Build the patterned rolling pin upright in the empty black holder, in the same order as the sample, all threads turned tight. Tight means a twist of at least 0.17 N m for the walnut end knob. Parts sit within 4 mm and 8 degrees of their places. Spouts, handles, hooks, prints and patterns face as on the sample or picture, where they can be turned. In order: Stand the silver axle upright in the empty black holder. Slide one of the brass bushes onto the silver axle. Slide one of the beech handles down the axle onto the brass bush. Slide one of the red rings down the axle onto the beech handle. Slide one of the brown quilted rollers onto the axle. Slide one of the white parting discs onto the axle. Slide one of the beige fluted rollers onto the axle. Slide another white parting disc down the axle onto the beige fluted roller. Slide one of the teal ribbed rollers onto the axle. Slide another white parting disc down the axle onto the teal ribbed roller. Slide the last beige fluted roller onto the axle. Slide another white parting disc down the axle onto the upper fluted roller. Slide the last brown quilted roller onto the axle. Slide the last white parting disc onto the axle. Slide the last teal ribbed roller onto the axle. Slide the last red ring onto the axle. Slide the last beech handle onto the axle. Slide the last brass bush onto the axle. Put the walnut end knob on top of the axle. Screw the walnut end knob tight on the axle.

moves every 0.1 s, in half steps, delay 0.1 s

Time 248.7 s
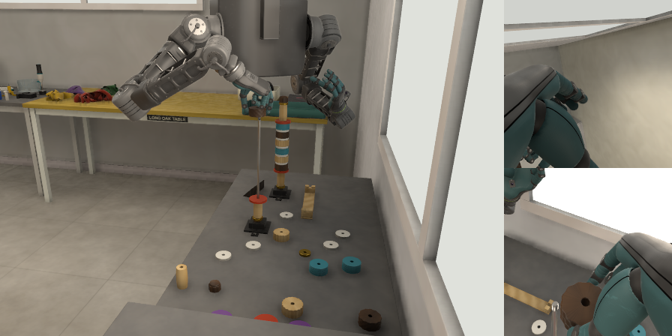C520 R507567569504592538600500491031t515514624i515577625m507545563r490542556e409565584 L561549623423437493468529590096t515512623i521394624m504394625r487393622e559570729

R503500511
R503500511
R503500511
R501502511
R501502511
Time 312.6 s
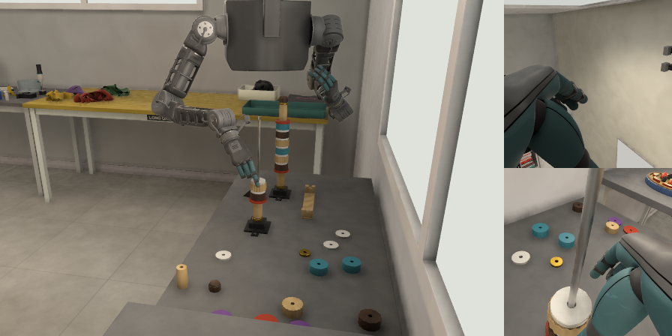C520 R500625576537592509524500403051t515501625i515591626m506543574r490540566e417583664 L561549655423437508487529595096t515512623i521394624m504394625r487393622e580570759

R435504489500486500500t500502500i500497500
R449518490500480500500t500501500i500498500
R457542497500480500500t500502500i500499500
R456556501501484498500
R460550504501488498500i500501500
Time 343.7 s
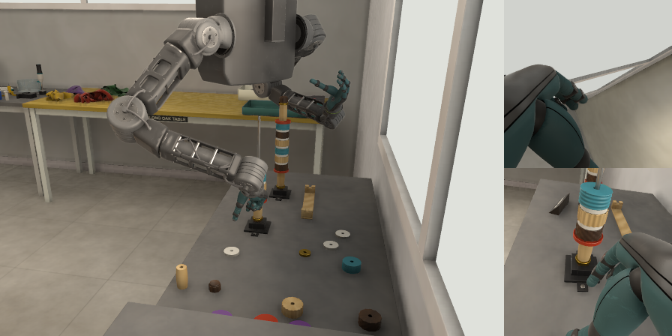C520 R496640537466592520553501585038t515510624i515583625m507544575r490540566e422566525 L565549613433437461433529568096t515512623i521394624m504394625r487393622e518570708

R491562471498524499500
R489568470499524498500
R490566477499522498500
R495556486500514500500
R498542493500506500500
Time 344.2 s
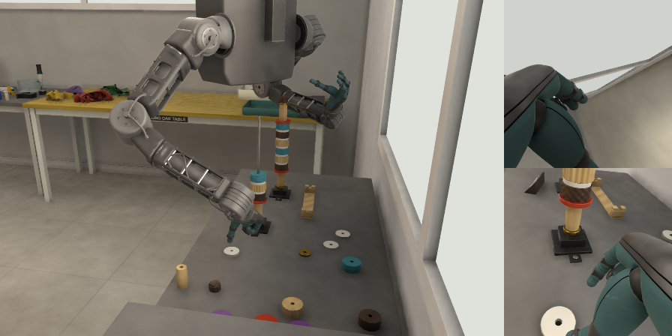C520 R494657531472592526569500573038t515510624i515583625m507544575r490540566e424570530 L565549613433437461433529568096t515512623i521394624m504394625r487393622e518570708

R501522498 L500500500
R500508500
hold
hold
hold
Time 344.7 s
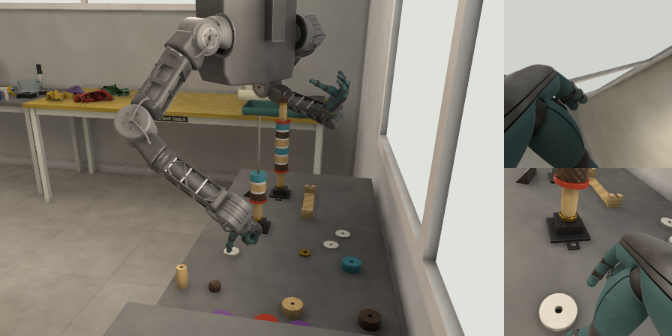C520 R494661530472592527570500572038t515510624i515583625m507544575r490540566e425572530 L565549613433437461433529568096t515512623i521394624m504394625r487393622e518570708

R495502503
R492504506
R492506506
R494506507
R494506507
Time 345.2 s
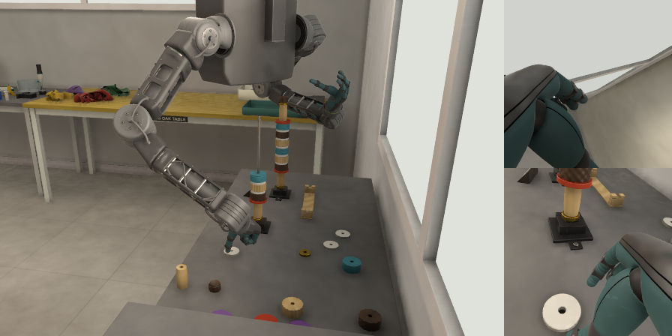C520 R493662531472592527570500572038t515510624i515583625m507544575r490540566e424572531 L565549613433437461433529568096t515512623i521394624m504394625r487393622e518570708

R492506506
R492508506
R492508506
R494508507
R494508507
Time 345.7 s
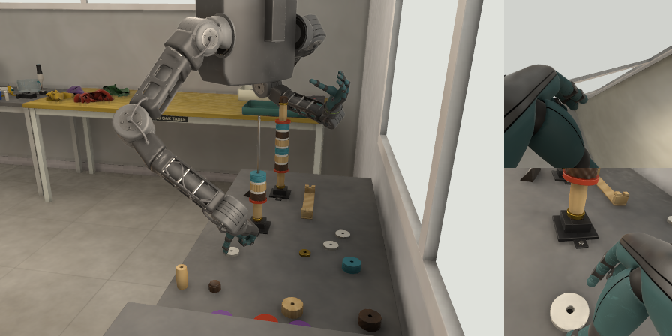C520 R491664533472592527569500572038t515510624i515583625m507544575r490540566e423572532 L565549613433437461433529568096t515512623i521394624m504394625r487393622e518570708

R494508507
R495508505
R495508505
R495508505
R497508505
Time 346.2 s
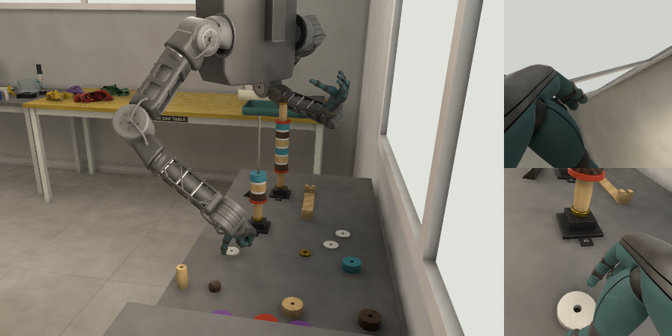C520 R489666535472592527569500572038t515510624i515583625m507544575r490540566e423572533 L565549613433437461433529568096t515512623i521394624m504394625r487393622e518570708

R497508503
R498508501
R498508499
R500506500
hold
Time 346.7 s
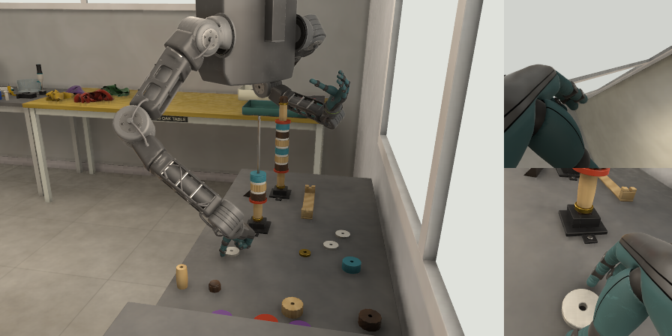C520 R489668535472592527569500572038t515510624i515583625m507544575r490540566e423573533 L565549613433437461433529568096t515512623i521394624m504394625r487393622e518570708

R500502500
R500504500
R500500500
hold
Rt499501500i499500500
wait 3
Rt499503500i500497500
Rt499506500i500495500
R500502500i500495500
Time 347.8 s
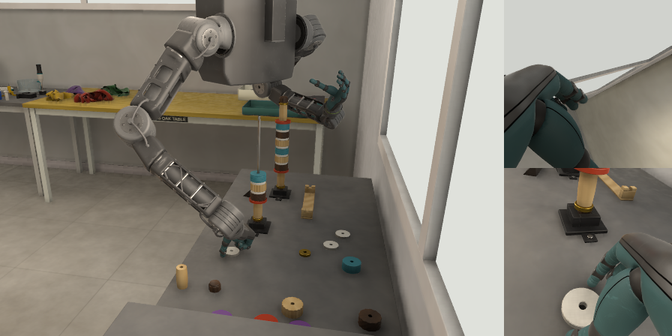C520 R489668535472592527569500572036t515511624i515582625m507544575r490540566e423573533 L565549613433437461433529568096t515512623i521394624m504394625r487393622e518570708

Ri500495500
Rt500504500i500495500
Rt500504500i500495500
Ri500495500
Rt499504500i500495500
Rt499501500i500499500
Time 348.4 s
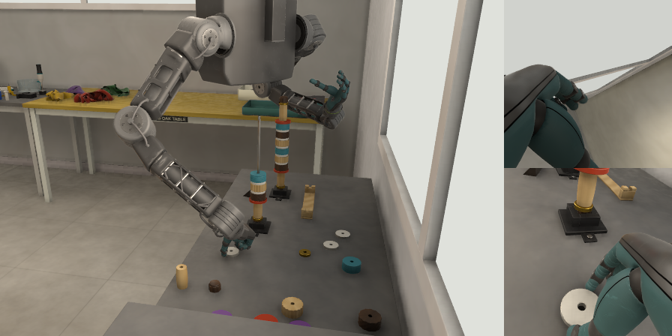C520 R489668535472592527569500572028t516516624i515575626m507544575r490540566e423573533 L565549613433437461433529568096t515512623i521394624m504394625r487393622e518570708

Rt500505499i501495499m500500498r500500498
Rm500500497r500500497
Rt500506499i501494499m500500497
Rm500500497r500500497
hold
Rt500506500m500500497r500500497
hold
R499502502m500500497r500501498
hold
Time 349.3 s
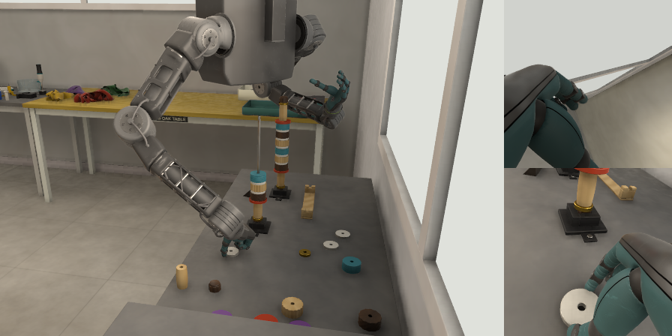C520 R489668535472592526569501572027t516516624i515574625m507544568r490541560e423573533 L565549613433437461433529568096t515512623i521394624m504394625r487393622e518570708

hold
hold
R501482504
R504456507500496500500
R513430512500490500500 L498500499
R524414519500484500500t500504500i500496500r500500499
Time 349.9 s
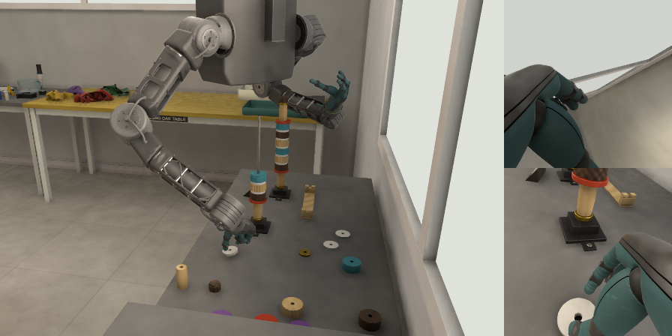C520 R490660537471592525567501574020t516521624i516569625m507544567r490541560e420569531 L564549613433437461433529568096t515512623i521394624m504394625r487393622e518570708

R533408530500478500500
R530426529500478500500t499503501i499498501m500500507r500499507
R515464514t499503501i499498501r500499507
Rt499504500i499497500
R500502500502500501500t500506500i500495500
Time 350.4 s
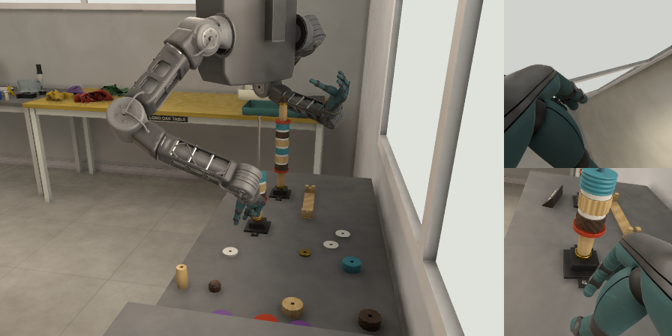C520 R495645541468592521557501582014t515526625i515566626m507544573r490540566e421567528 L564549613433437461433529568096t515512623i521394624m504394625r487393622e518570708

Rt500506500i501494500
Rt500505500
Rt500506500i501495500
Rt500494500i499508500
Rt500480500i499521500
